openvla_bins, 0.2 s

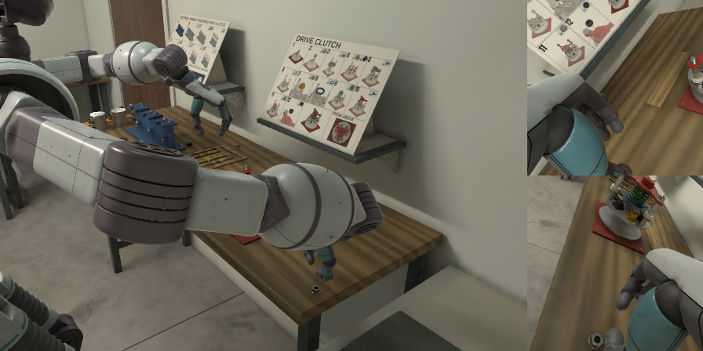R 124 220 1057, 0 90 43, -31 -41 86, 16, tips 24 33 134, 26 84 135, 9 54 93. L -173 -150 1488, 0 90 43, -100 4 -8, 44, tips 22 -26 153, 33 -90 155, 9 -90 155. Base. Camera 702, 0 -91 -42

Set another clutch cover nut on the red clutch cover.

129 130 126 128 127 128 33 128 128 128 128 128 128 128 128 128 128 128 128 128 128 128 94 128 128 128 128 128 128 128 128 128 128 128 128
